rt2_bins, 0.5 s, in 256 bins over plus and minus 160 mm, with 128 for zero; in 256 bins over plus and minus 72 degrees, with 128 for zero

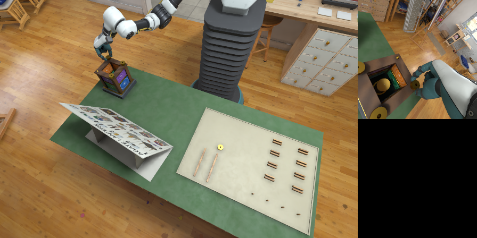R 495 -573 171, -3 0 -100, 37 -93 -1, 1, tips 3 36 125, 28 59 125, 7 44 69, -10 42 61, -22 41 55. Base. Camera 1055 46 823, -43 -19 -88, -33 94 -4

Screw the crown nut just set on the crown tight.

0 128 128 128 128 128 128 255 133 127 127 124 129 128 128 128 128 128 128 128 128 128 128 128 128 128
